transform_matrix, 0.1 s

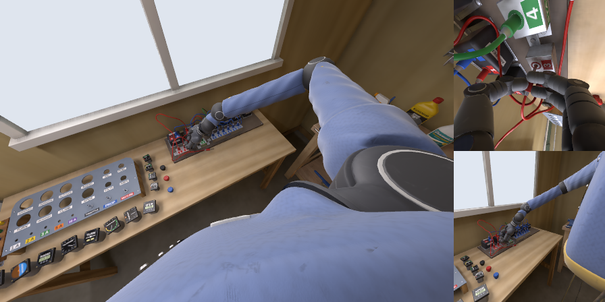R 761 -37 81, 40 48 -78, -91 34 -25, 0, tips 0 -14 159, 15 4 158, -15 13 160. Base. Head -24 57. Camera 122 -35 868, 50 -22 -84, -40 -92 0
matrix: -0.145 -0.906 0.397 0.761 -0.812 0.339 0.476 -0.037 -0.565 -0.253 -0.785 0.081; gripper: 0.000; thumb: 0.000 -0.014 0.159; index: 0.015 0.004 0.158; middle: -0.015 0.013 0.160
base: 0.000 0.000 0.000
head: -0.411 0.988

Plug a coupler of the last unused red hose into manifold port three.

matrix: -0.146 -0.906 0.397 0.758 -0.812 0.339 0.475 -0.044 -0.565 -0.253 -0.785 0.082; thumb: 0.000 -0.007 0.155; middle: -0.015 0.006 0.157
head: -0.409 0.987
